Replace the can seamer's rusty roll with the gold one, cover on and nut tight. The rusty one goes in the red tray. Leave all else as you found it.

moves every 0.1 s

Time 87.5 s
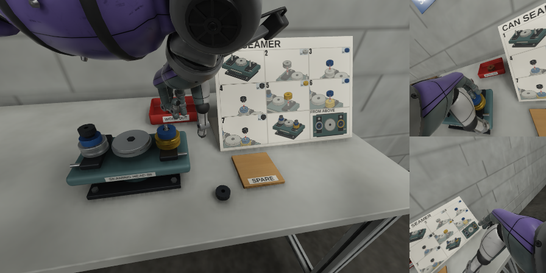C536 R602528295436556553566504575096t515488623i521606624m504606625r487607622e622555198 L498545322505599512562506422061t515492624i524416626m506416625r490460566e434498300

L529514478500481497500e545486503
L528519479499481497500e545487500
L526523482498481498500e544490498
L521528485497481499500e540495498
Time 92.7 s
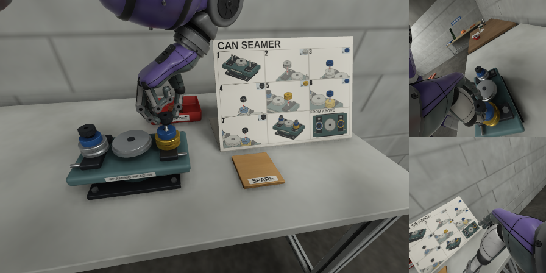C536 R602528295436556553566504575096t515488623i521606624m504606625r487607622e622555198 L482547333500600500591500541025t515475624i524436625m506434625r489457556e452487296

hold
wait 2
L499500500
L499501500
L499502500
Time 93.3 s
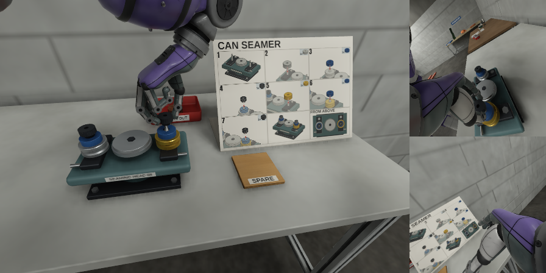C536 R602528295436556553566504575096t515488623i521606624m504606625r487607622e622555198 L482548334500600500591500541025t515475624i524436625m506434625r489457556e452487296

L499503500
L500503500
L500504499
L500504499
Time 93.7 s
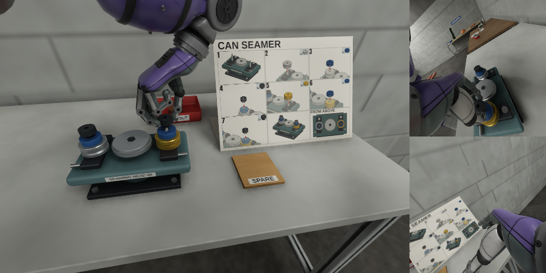C536 R602528295436556553566504575096t515488623i521606624m504606625r487607622e622555198 L482549333500600500591500541025t515475624i524436625m506434625r489457556e452488296

L500504500
hold
L500501500
hold
hold
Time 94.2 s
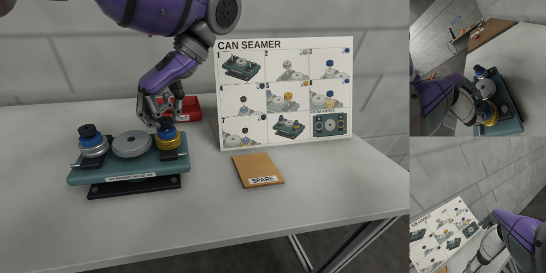C536 R602528295436556553566504575096t515488623i521606624m504606625r487607622e622555198 L482550333500600500591500541025t515474624i524436625m506434625r489457556e451488297

L500501500500509500500
L500501500500520500500
L500501500500536500500
L500501499500550500500e472500496
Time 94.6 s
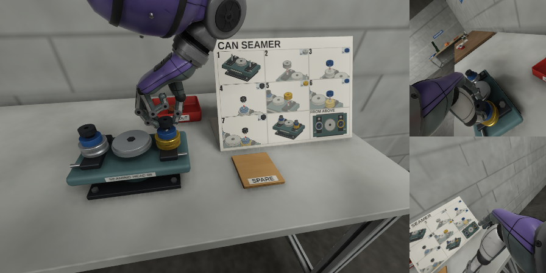C536 R602528295436555553566504575096t515488623i521606624m504606625r487607622e622555198 L482550333500600500600500506024t516475624i524436625m506435625r489457556e449487295

L500501499500558500500e461509499
L500501499500559500500e453518501
L500501499500559500500e450524500
L500502499499559499500e447532498
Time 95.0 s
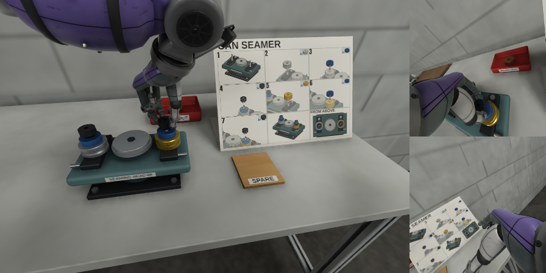C536 R602529295436555553566504575096t515488623i521606624m504606625r487607622e622555198 L482550333500600500571500429024t517474624i524435625m506435625r489457556e431493295

L500502499499559499500e445543496
L500502499500559499500e447548492
L499502498500559500500e451548487
L499502498500557500500
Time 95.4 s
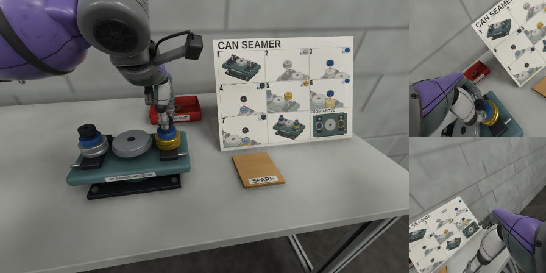C536 R602528295436555553566504575096t515488623i521606624m504606625r487607622e622555198 L482550333500600500505500400024t517474624i524434626m506434625r489457556e410510292

L499502499500558500500
L499502499500559499500
L498502499499558499500t498486496
L499502500499556499500
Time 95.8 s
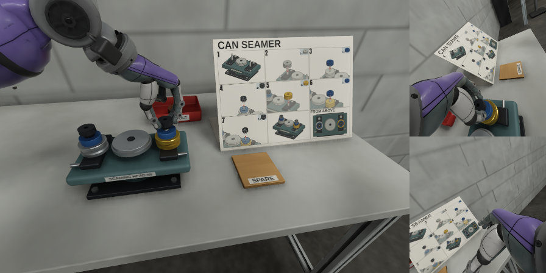C536 R602528295436555553566504575096t515488623i521606624m504606625r487607622e622555198 L482550333499600500423499436024t516473624i524434626m506434625r489457556e399520285

L499502500499555499500e505505506
L499502500499555499500
L499502501499556500500
L499502501499556500500
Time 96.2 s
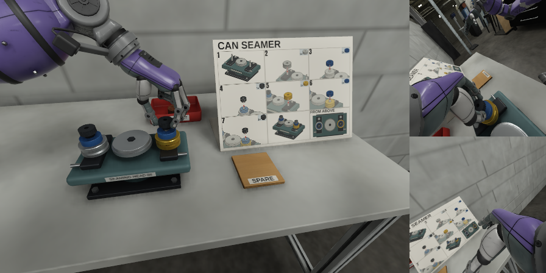C536 R602528295436556553566504575096t515488623i521606624m504606625r487607622e622555198 L482550333500600501401500510024t516474624i524435625m506434625r489457556e404522291

L500502501499540499500
L500501501499518500500
hold
hold
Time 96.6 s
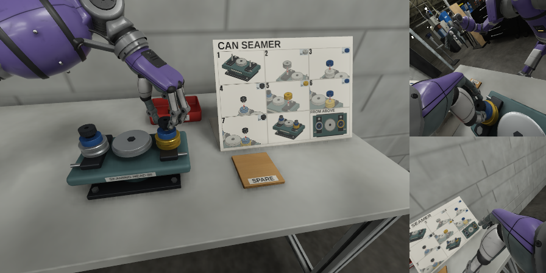C536 R602528295436556553566504575096t515488623i521606624m504606625r487607622e622555198 L482550333500600500407500536024t516474624i524435625m506434625r489457556e411523296

L499501501500491500500t500488497i499507499m500507498
L499502501500480500500t500495499i500503499m500503499e486497489
L499502500500463500500t500501500i500499500m499500500
L499502500500450500500m500499500
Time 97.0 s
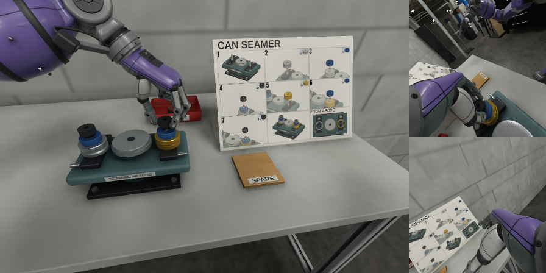C536 R602528295436555553566504575096t515488623i521606624m504606625r487607622e622555198 L482550333499600500400499499027t515475624i525434626m506433625r489457556e405522292

L499502500500444500500t500502500i499498500m500499500
L500500500500444499500t500503500i500498500m500498500e485491483
L500499500500444499500t500504500i500497500m500497500
L500499499500445499500t500502500i500497500m500497499
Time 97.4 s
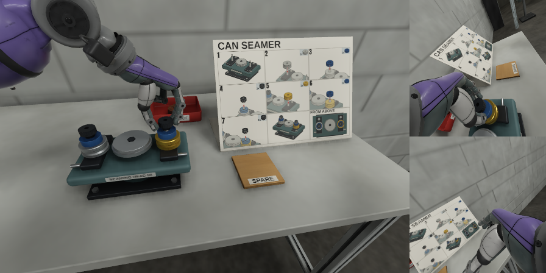C536 R602528295436555553566504575096t515488623i521606624m504606625r487607622e622555198 L482551333499600500424499435032t515477624i525431626m506430626r489457556e399520285

L501500499500443500500
L501500500501442500500
L501499501501441500500i500499500r500502504e536477523
L501500500500441500500r501503506
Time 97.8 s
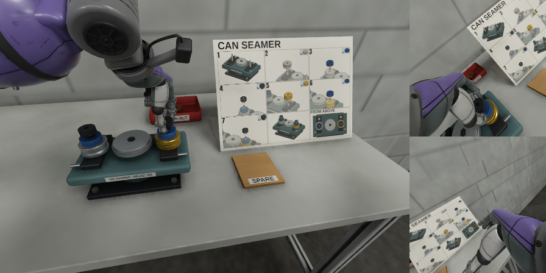C536 R602528295436556553566504575096t515488623i521606624m504606625r487607622e622555198 L482551333501600500507500400035t515478624i524429626m506428625r489458558e407513291

L501499500500442501500r501502508e548477524
L501500500500442502500
L501500500500442502500r500500504e551474514
L500501500499441501500e549469506
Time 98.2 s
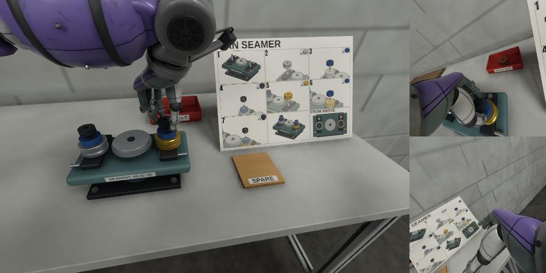C536 R602528295436556553566504575096t515488623i521606624m504606625r487607622e622555198 L482551333501600500571499429035t515478624i524428626m506428625r490460565e427504299

L500499500500440501500e546468500
L500499500500442501500e542475498
L500499500500443501500e538480497
L500499501500443500500e533487498
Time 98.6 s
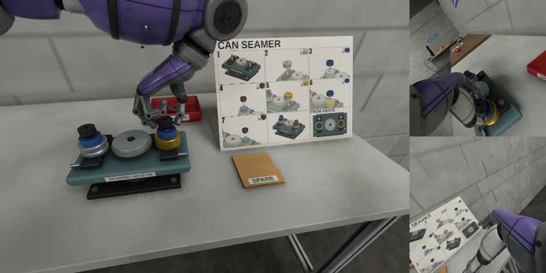C536 R602528295436556553566504575096t515488623i521606624m504606625r487607622e622555198 L482551333500600500599500517035t515478624i524428626m506428625r490460566e444493299

L501499501500461500500
L500500500500483500500
hold
hold
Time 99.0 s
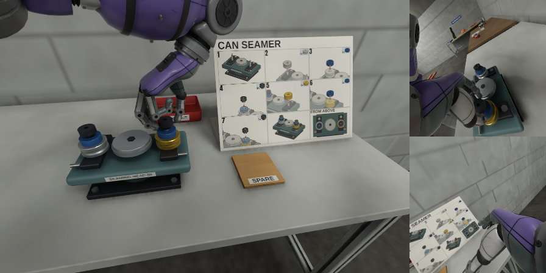C536 R602528295436556553566504575096t515488623i521606624m504606625r487607622e622555198 L482550333500600500591500541035t515478624i524428626m506428625r490460566e449492299

L500500500500503500500t500499500i499503499
L500500500500505500500t500493501i499506500m500506501
L500500500500510500500t500490500m500510501e499495497
L500500500500517500500t500495500i500504500m500506500
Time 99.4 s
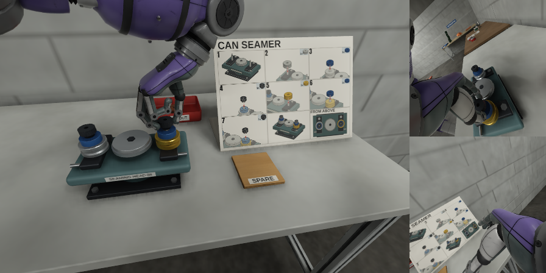C536 R602528295436556553566504575096t515488623i521606624m504606625r487607622e622555198 L482550333500600500595500531027t515474625i524432626m506433626r490460566e449492299

L500500500500533500500t500498499i500502499m500501499
L500501500500548500500t500492498i500505499m500503498
L500501499500557500500t500486496i499507498m500506497r500500497
L500500499500559500500t500482495i499509498m500508497e460504493
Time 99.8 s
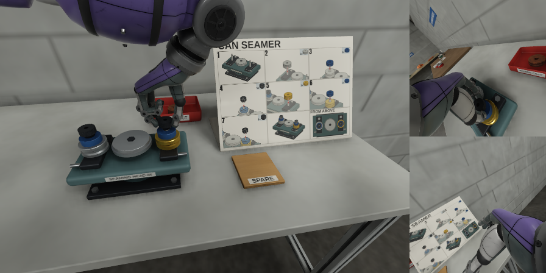C536 R602528295436555553566504575096t515488623i521606624m504606625r487607622e622555198 L482551333500600500593500464025t516473624i524433625m506434625r490460564e441489296

L500500499499558500500r500500497e452517496
L500500500500559499500r500500497e447531497
L500500500500557499500e446541496
L500500500500558499500r500500497e447547492
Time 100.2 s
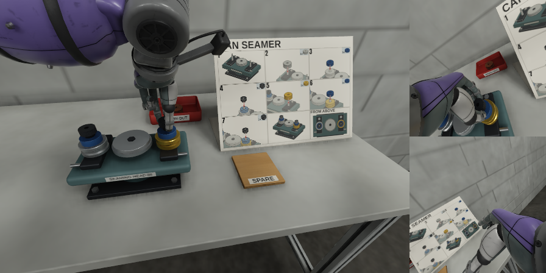C536 R602528295436555553566504575096t515488623i521606624m504606625r487607622e622555198 L482551333500600500536500407024t515472624i524433625m506433625r490460561e420500294

L500500500500559500500e451547487
L499500500500558500500t501484496r500499497
L499500500500558500500
L500500500500557500500
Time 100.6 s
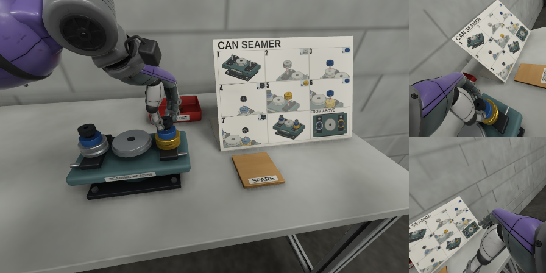C536 R602528295436555553566504575096t515488623i521606624m504606625r487607622e622555198 L482551333499600500455500411024t515473624i524433625m506433625r490459558e402516287

L500500500500557500500r500499498
L500500500499556499500e496509498
L500500500499555499500
L500500500500555500500r500498499
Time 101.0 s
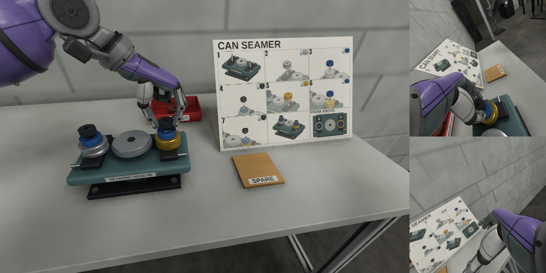C536 R602528295436556553566504575096t515488623i521606624m504606625r487607622e622555198 L482551333500600500404500470024t515473624i524433626m506433625r490458556e400521286

L500500500500557500500
L500500500500556500500e532501527
L500500500500539499500
L500500500500519500500
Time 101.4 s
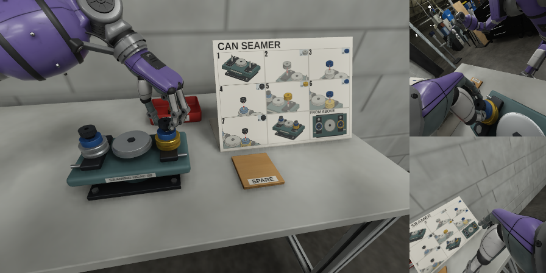C536 R602529295436556553566504575096t515488623i521606624m504606625r487607622e622556198 L482551333501600500406501534024t516473624i524433626m506434625r490456555e410523295

hold
Lt500486496m500506498
L500500499500499500500t500488497i499507498m500505498
L500500499500493500500t500495499i499503499m500502499
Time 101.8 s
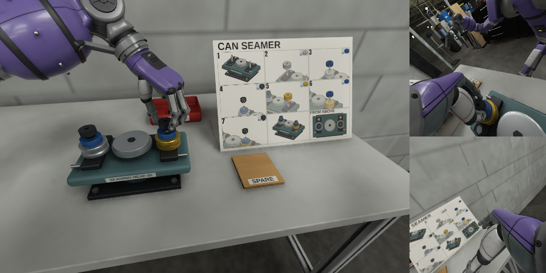C536 R602529295436556553566504575096t515488623i521606624m504606625r487607622e622556198 L482551333500600500406500534025t515473625i524434625m506434625r490456555e411523296

L500500500500484500500t501500500i500499500m500499500
L500500500501467501500t500501500m500499500e478497482
L500500500501452501500t501501500i500498500m500498500
L499500499500445500500t501502500i500498500m500498500
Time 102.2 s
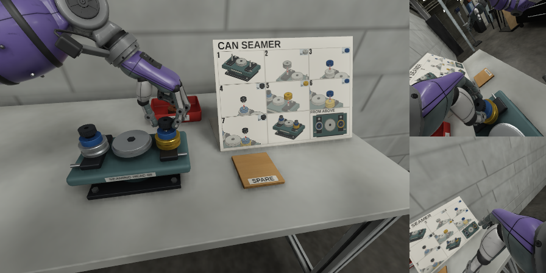C536 R602528295436556553566504575096t515488623i521606624m504606625r487607622e622555198 L482551333499600500401499483029t515475625i524432626m506431625r490456555e403522290

L500500499500444499500t501504500i500495500m500496500
L501500499501444499500t500504500r500502505e491490488
L501499500501445499500i499498500r500503506
L501499500501443500500t499501500r500501506
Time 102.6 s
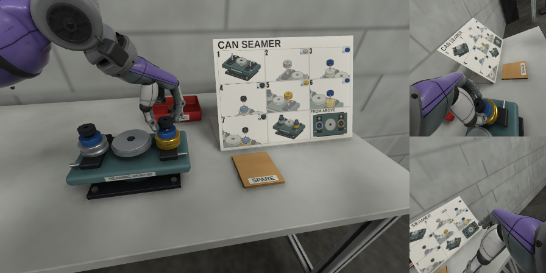C536 R602528295436556553566504575096t515488623i521606624m504606625r487607622e622555198 L482551333500600500443500418036t516479625i524427626m506428625r490459560e399518285

L501500500500443500500r500501506
L501500500500441500500r500501505e532478522
L500500500500441500500
L500499501501441501500e548475524
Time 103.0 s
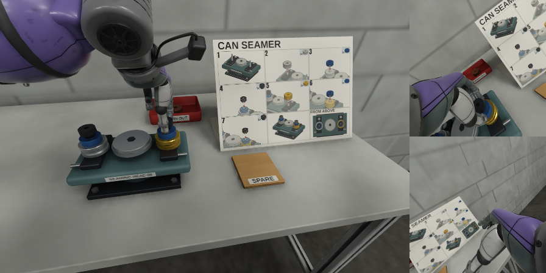C536 R602528295436556553566504575096t515488623i521606624m504606625r487607622e622555198 L482551333502600500522499403037t515479625i523428626m506427625r490460566e410511293

L500500501500440502500
L501500500499441502500e552477517
L501501499499442501500e549476510
L500499500500442501500e546472503
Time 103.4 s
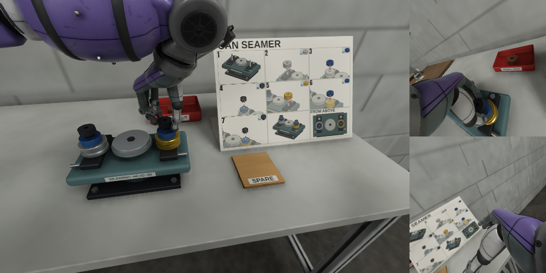C536 R602528295436556553566504575096t515488623i521606624m504606625r487607622e622555198 L482551333501600500588499452037t515479625i523428626m506427625r490460566e430501300

L500499500500442501500e543474499
L500499500500442501500e540478497
L500500500500443501500e533486497
L500499501500457500500e524492499
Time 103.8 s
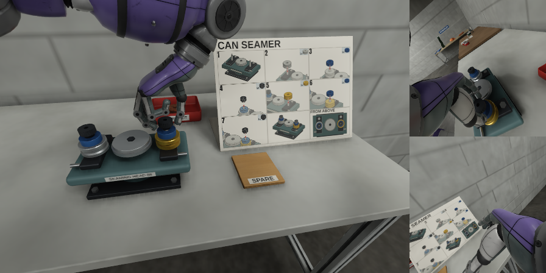C536 R602528295436556553566504575096t515488623i521606624m504606625r487607622e622555198 L482551333500600500597500524037t515479625i523428626m506427625r490460566e447492299

L500500501500480500500
L500500500
hold
Lt500498500i500501500m500501500
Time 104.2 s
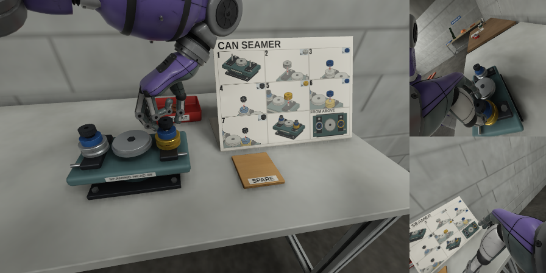C536 R602528295436556553566504575096t515488623i521606624m504606625r487607622e622555198 L482551333500600500591500541037t515479625i523428626m506427625r490460566e449492299

L500500500500501500500t500494500i500507500m500506500
L500500500500503500500i500505500m500511500
L500500500500508500500t500494500i500506500m500505500
L500500500500513500500t500498500i500502500m500500499
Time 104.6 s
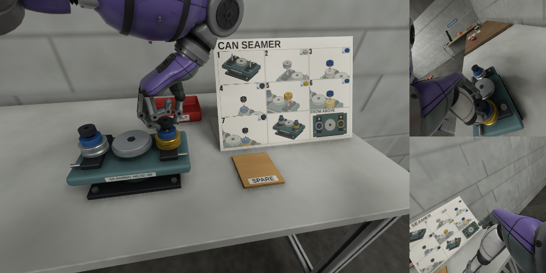C536 R602528295436556553566504575096t515488623i521606624m504606625r487607622e622555198 L482551333500600500594500533027t515475625i524433626m506433626r490460566e449492299

L500501500500526500500t500492498i500504499m500502498r500500499
L500501500500543500500t501486496i499507498m500505498r500500497e483491492
L500500499500555500500t501483495i499509497m500507498
L500500499500557500500m500507498r500500497e463502493
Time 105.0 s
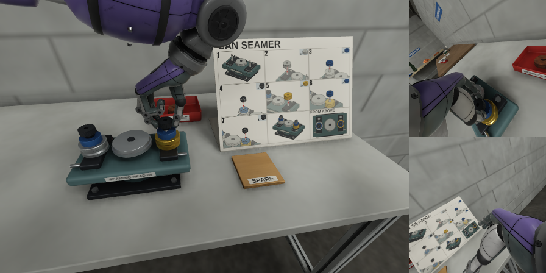C536 R602528295436555553566504575096t515488623i521606624m504606625r487607622e622555198 L482551333500600500596500472024t517473624i524433625m506433625r490460563e442489296

L500500499499559500500t499484496i499509498m500508498r500500497e454515496
L500500499499559500500t499485496e447526497
L500500499500559499500r500500497e445537496
L500500499500558499500e445546494
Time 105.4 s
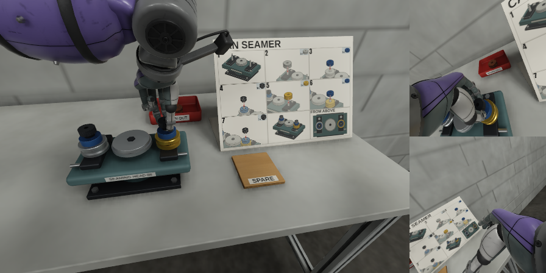C536 R602528295436555553566504575096t515488623i521606624m504606625r487607622e622555198 L482551333500600500543500410024t516472624i524433626m507433625r490460560e422498294

L500500500500558499500r500499497e450549490
L499500500500558500500
L499500500500557500500
L499500500499558499500r500499499
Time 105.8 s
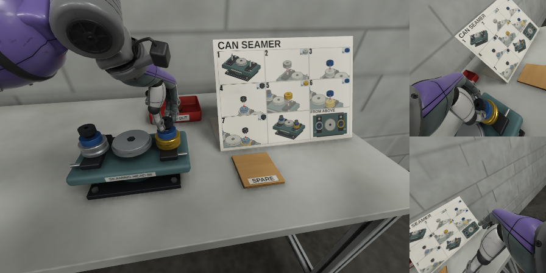C536 R602528295436555553566504575096t515488623i521606624m504606625r487607622e622555198 L482551333499600500463500407024t515473624i524434626m507433625r490459557e404515288

L499500500499557499500
L499500500499557499500
L499500500499556499500r500499499e501508503
L500501500499555499500
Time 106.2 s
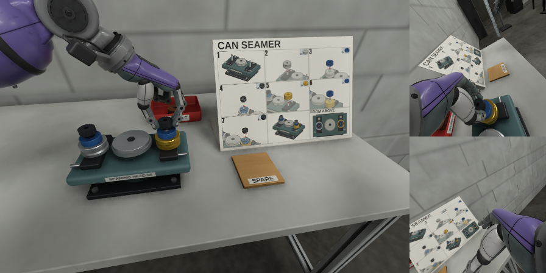C536 R602529295436555553566504575096t515488623i521606624m504606625r487607622e622555198 L482551333499600501407500464024t516473624i524434626m507433625r490458556e399521286

L500501500499557500500
L500500500499556500500e530500526
L501500500499547500500
L501500500499525499500
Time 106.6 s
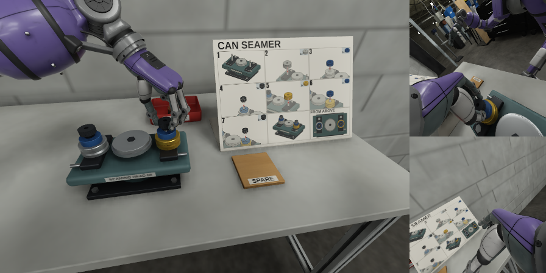C536 R602529295436556553566504575096t515488623i521606624m504606625r487607622e622555198 L482551333500600500406500533024t516473624i524434626m507434625r490457556e409522294

L500500500500508500500
hold
L500500500500500501500
hold
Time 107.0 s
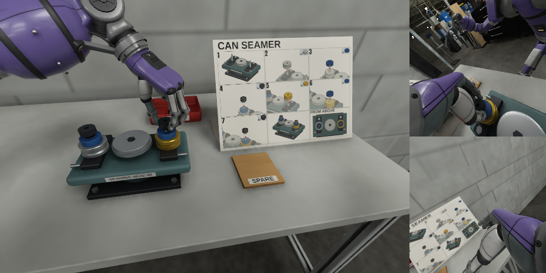C536 R602529295436556553566504575096t515488623i521606624m504606625r487607622e622555198 L482551333500600500406500535024t516473624i524434626m507434625r490457556e410522296

hold
L500500500500491500500t500491498i499504499m500504499
L500500500500480500500t500499500i500501500m500501500
L500500500500464500500t500501500i500499500m500499500
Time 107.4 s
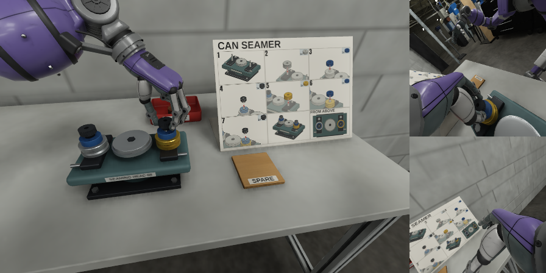C536 R602529295436556553566504575096t515488623i521606624m504606625r487607622e622555198 L482551333500600500401500517026t515474625i524434626m507433626r490457556e408522294

L500500500500451500500t500501500i500498500m500498500
L499500499500445500500t501502500i500498500m500498500e476493476
L500500499500444500500t501502500i500497500m500498500
L501500499500444500500t500504500i500495500m500496500r500501503
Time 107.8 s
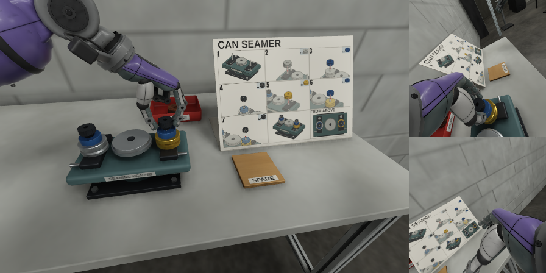C536 R602528295436556553566504575096t515488623i521606624m504606625r487607622e622555198 L482551333499600499418499443032t516477625i524430626m507430626r490457556e399520285

L501500500501444500500m500496499r500501505
L501500500501444500500t500501500i499498500m500498500r500501505
L501499500501442500500r500501506e524479517
L501499501500441500500r500501505
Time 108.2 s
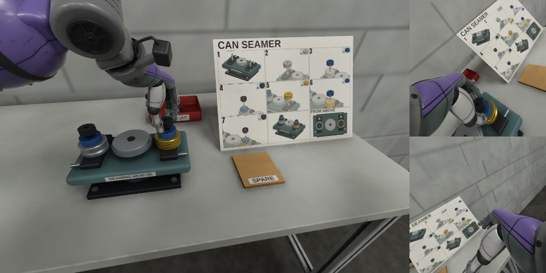C536 R602528295436556553566504575096t515488623i521606624m504606625r487607622e622555198 L482551333500600500485500401036t515478625i523427626m507427626r490459563e404515288

L501499501500441500500r500501504e543476525
L500501501500440501500
L500500500500441502500e552482523
L501501499499442502500e550479516
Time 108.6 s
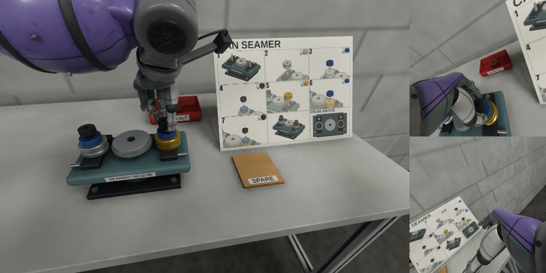C536 R602528295436556553566504575096t515488623i521606624m504606625r487607622e622555198 L482551333501600500564499423036t515478625i523428626m507427626r490460566e422506298

L501500499499442501500e548472507
L500499500499442501500e546470501
L500499500500441501500e544473498
L500499500500442501500e538482498
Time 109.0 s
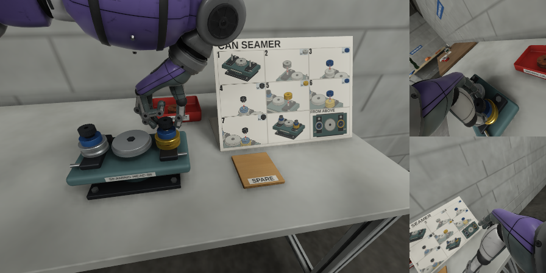C536 R602528295436556553566504575096t515488623i521606624m504606625r487607622e622555198 L482551333500600500600500496036t515478625i523428626m507427626r490460566e440495299

L500500500500444501500e533488498
L500500501500461500500e521492498
L500500501500484500500
L499499500500497500500
